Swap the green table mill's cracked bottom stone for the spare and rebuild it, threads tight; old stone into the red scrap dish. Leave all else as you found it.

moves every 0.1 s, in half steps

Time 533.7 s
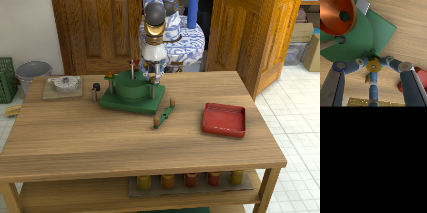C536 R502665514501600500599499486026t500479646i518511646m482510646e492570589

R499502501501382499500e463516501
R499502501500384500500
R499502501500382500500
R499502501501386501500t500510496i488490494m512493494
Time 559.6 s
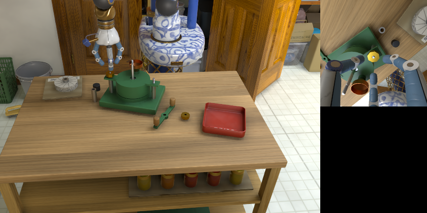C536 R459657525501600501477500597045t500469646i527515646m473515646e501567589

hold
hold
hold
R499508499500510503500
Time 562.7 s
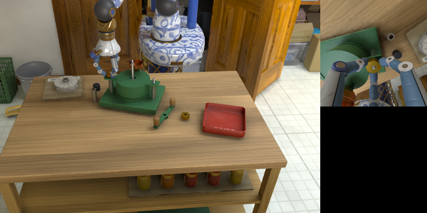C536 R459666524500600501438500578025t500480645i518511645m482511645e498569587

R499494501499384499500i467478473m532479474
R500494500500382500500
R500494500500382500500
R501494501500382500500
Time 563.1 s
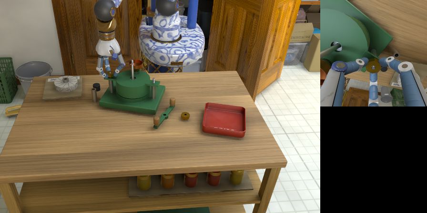C536 R459666524500600501400500503025t500480645i517511645m482510645e493569590

R501494501500384500500e472498517
R499494501500382500500
R499494501500382497500i468477473
R500494500501382499500
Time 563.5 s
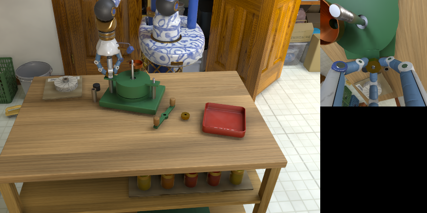C536 R459666524501600500433501426025t500479645i518511645m482510645e488569593

R500496500500382500500
R500496503500382500500
R500496503501382499500
R499496501501382499500
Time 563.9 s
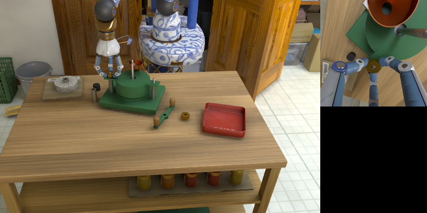C536 R459666524500600500514500401025t500479645i518511645m482510645e483569595

R499496501501382499500
R499496501500382500500e471506516
R499496501500382500500
R499496501501382499500
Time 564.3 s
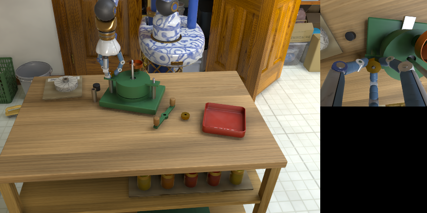C536 R459666524500600500585500447025t500480645i518511645m482511645e478571597

R499496501501382499500
R499496501500382500500t500522488i474482481m525483482
R499496501500382500500t500508497i490493496m509493496
R499496501501386499500t500499500i501500500m500500501
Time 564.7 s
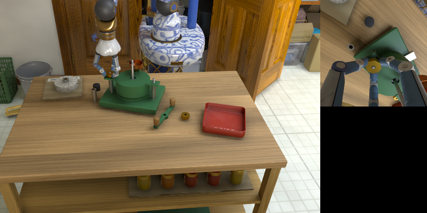C536 R459666524500600500595499531027t500479646i518511646m481511646e472573599

R499498501501404499500t500499500i501500500m499501500e471514510
R500498500500428500500t500498499i501500499
R500500500500458500500t500498500i501500499m499501499
Rt500495500i505502499m497502499
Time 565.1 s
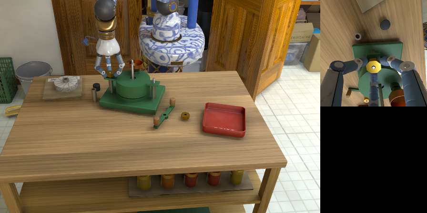C536 R459665524501600500573499569032t500476645i520513646m479512646e468575601

R500500500t500495501i506502500m495503500
Rt500495501i506502501
Ri503501501m497502501
hold
R500502500t500499500
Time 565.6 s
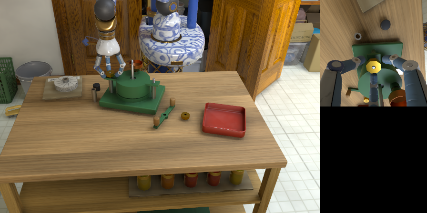C536 R459665524501600500573499569043t500471646i526515646m474515646e468575601

Rt500499500
hold
R503500500
hold
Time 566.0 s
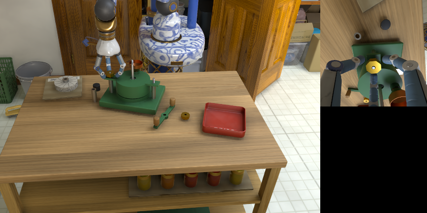C536 R459666524501600500573499568044t500470646i526515646m474515646e468575601

R500500500
R500500500500518500500
R500500500500550500500
R500498500500582500500
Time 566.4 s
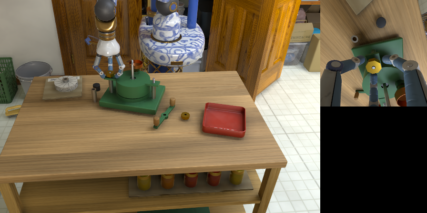C536 R459666524501600500587499549044t500470646i526515646m474515646e469574600

R500498500500604500500
R500498500499614501500
R500498500499618501500
R500500500500618500500
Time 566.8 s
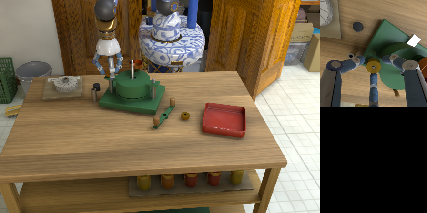C536 R459666524501600500595499468044t500470646i526515646m474515646e475571598

R500500500500618500500
R500498500500618500500
R501498501500616500500e520494492
R500500500500618500500
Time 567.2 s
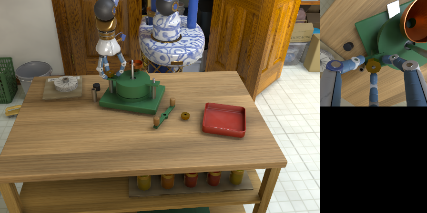C536 R459666524501600500537500407044t500470646i526515646m474515646e481570596

R500500500500618500500
R500498500501620501500
R500498500501618501500
R500500500499616501500
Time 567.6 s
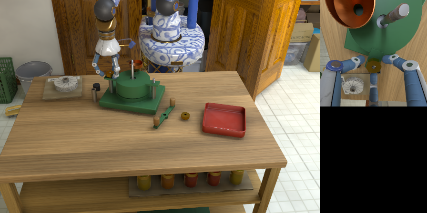C536 R459666524501600501452501412044t500470646i526515646m474515646e486569593

R500500500499618501500
R501500501500618500500
R500498500500616500500
R500498500500618500500e517500492
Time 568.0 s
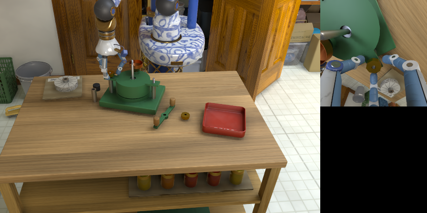C536 R459666524501600500402501480044t500470646i526515646m474515646e491568591

R500500500500618500500
R500500500501618501500
R500500500501618501500
R500500500499618501500t500505500i496498500m503498500
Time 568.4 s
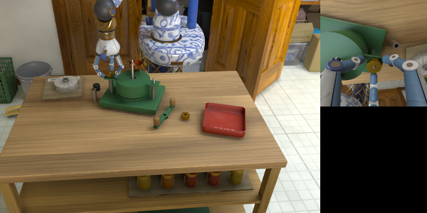C536 R459666524501600501422500563044t500470646i526515646m474515646e495569589

R500500500499618501500
R501498501500606500500i496498500m503498500
R500500500500584500500t500505500i496498500m503498500
R500500500500556500500i496498500m503498500
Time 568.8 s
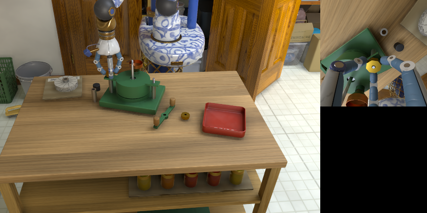C536 R459666524501600500482500598033t500476647i521512646m478513646e500569586

Rt500505500i496498500m503498500
Rt500499500i500500501m503498500
R499500501500500500500i500501500m503498501
Rm504498500
R500500500500482500500t500504499i496498498m502499499
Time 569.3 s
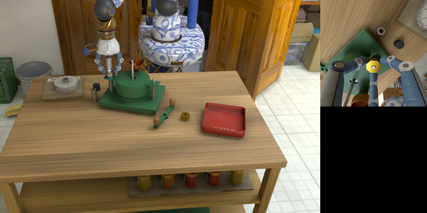C536 R459666524501600500488500599031t500475647i521512647m481511647e501569586

R500500500500448500500t500508497i490494496m507496496
R500500500500418500500t500508497m507496496
R500498500500398500500t500508497i490493496m510496496e475496514
R500498500500386500500t500509497i489492495m512495495
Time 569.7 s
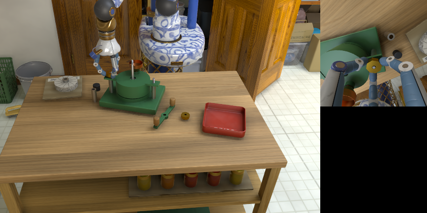C536 R459666524501600500438500579028t500478646i519512646m481510646e497569588

R500498500500382500500t500511496i487491494m513494494
R500498500500382500500t500512495i485490492m515493492
R500498500500382500500t500513494i484489491m517493491
R500498500500382500500t500513494i483488491m518492491
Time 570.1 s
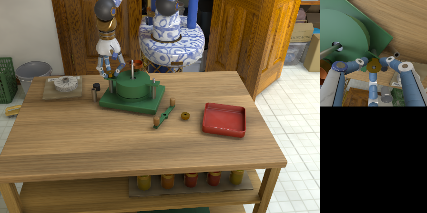C536 R459666524500600500400500504027t500478646i518512646m481509646e493568590

R500498500501382499500m518493491
R499498499501382499500
R499498499500382500500e471502513
R500498500499382499500
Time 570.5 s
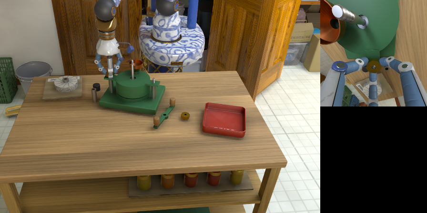C536 R459666524500600500433500426026t500478646i518512646m481509646e488569593

R500498500501382499500
R500498500501384499500
R500500500500382500500
R500500500500382500500m518494491
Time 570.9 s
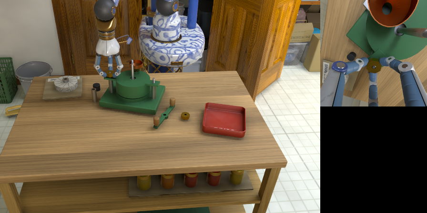C536 R459666524501600500514500401026t500479646i518512646m481509646e483569595

R501498499501382499500
R501498499501382499500
R501500501500382500500e470510514
R501500501500382500500
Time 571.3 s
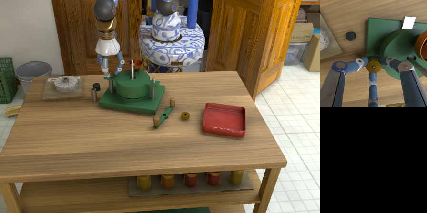C536 R459666524500600500585500447026t500479646i518512646m482509646e477571597

R500500500501382499500m518495491
R501500501501382499500
R501500501500382500500
R501500501500394500500t500507498i491494496m509497497
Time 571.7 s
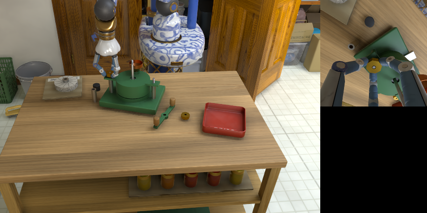C536 R459666524500600500595499531026t500479646i518512646m482510646e471573599

R500500503500414500500t500501500i499500500m500499500
R499500501501444499500t500499500i501501500m499500500
R500500500500476500500t500499500i502501500m499501500
R500502500500494500500t500498499m500502499
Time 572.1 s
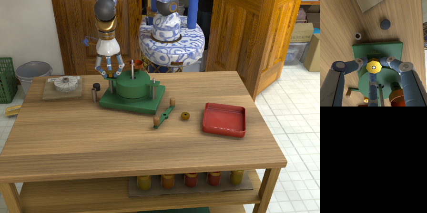C536 R459666524501600500573499569030t500477647i520513647m479510646e469575600

Rt500497500i503501500m499502500
Rt500494500i506502500m495505500
Rm494505500
R500498500500520500500m496503500
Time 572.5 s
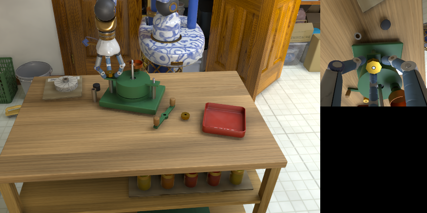C536 R459666524501600500573499569040t500471646i524515647m475514646e468575600

R500498500500552500500
R500500500499582501500t500499500
R501500501499604501500e520488492
R501498501500614500500
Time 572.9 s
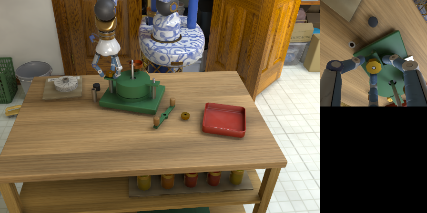C536 R459666524500600500598500521044t500470646i526515647m474515646e472573599

R500498500500618500500m500500501
R500498500499616501500
R500498500499618501500
R500500500500618500500
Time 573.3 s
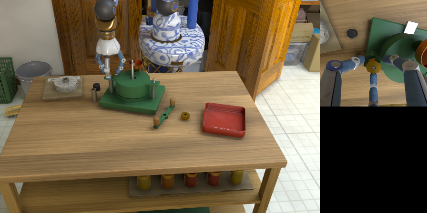C536 R459666524500600500579500439044t500470647i526515647m474515647e478570597

R500500500500616500500
R500500500500618500500
R500498500500618500500
R500498500500618500500
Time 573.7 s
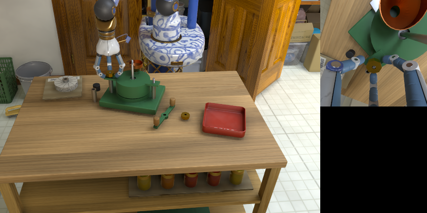C536 R459666524501600500504500400044t500470647i526515647m474515647e484569595

R500500500499618501500
R500500500499616501500e517498492
R500498500500618500500
R500498500500618500500
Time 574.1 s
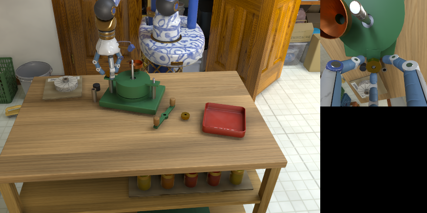C536 R459666524501600500426501433044t500470647i526515647m474515647e488569593

R501500499500616500500
R500500500500616500500
R499500501500618500500
R501498501500620500500
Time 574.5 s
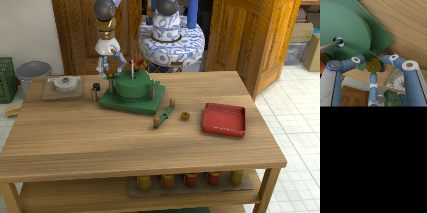C536 R459666524501600500401501513044t500470647i526515647m474515647e493569590

R501500501500618500500
R500500500501618501500t500505500i496497500m505497500
R500500500501618501500
R501500499500606500500t500505500i496497500m505497500
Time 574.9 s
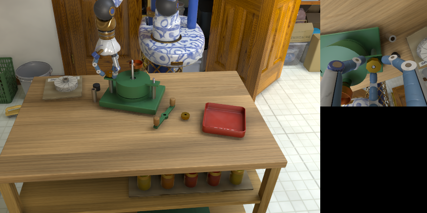C536 R459666524501600500446500584038t500473647i524514647m477513647e498569587

R500500500500586500500t500505500i495497500m505497500e510500493
R500500500500556500500t500505500i495497500m505497500
R500500500500524500500t500505500i495497500m505497500
Rt500501499i498499499m503498498
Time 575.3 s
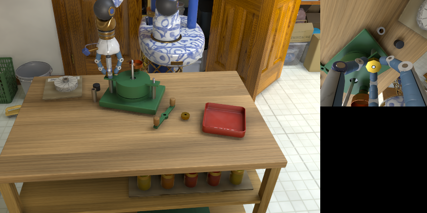C536 R459666524501600500488500599029t500478647i520511647m480511648e500569586

R500500500t500506497i491496496m509494495
Rt500511495i485492492m515490492
R500498500500482500500t500514494i481490490m519488490
R500498500500450500500
R500498500500418500500t500509496i488493494m513492493
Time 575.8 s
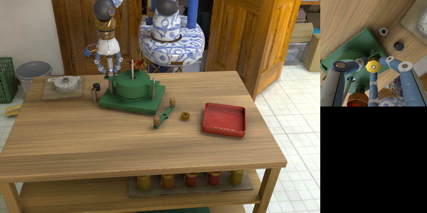C536 R459666524501600500471500596027t500479646i518511646m482511647e499569587

R500498500500396500500t500510496i488492494m514492493
R500498500500386500500t500511495i486491493m516491492
R500498500500382500500t500513495i484489492m517490491
R500498500500380500500t500513494i484489491m518489490
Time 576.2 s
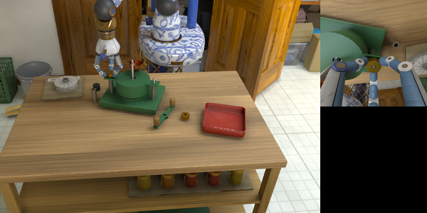C536 R459666524500600501411500545027t500479646i518511646m482511647e495568589

R500498500499382499500
R500498500499382499500
R500498500500382500500e472500514
R501498499500382500500
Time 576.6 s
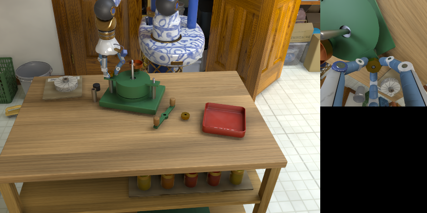C536 R459666524500600500408500461026t500479646i518511646m482511647e490568592

R500498500501382499500
R501498501501382499500
R501498501500382500500
R501498501500382500500
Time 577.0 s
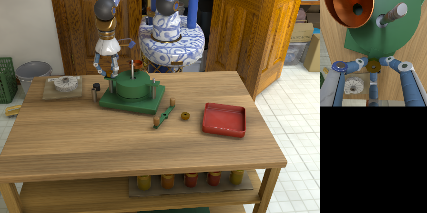C536 R459666524500600500471500404026t500479646i518511646m482511647e486569594

R501500501501382499500
R500500500501382499500
R500498500501382499500e470508514
R500498503501382499500
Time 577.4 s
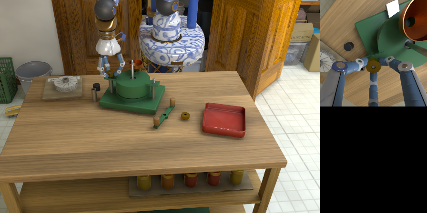C536 R459665524500600500555500416026t500479646i518511646m481510647e480570596

R499500501501382499500i485488491
R499500501500382500500
R499500501500384500500
R499500501501382499500
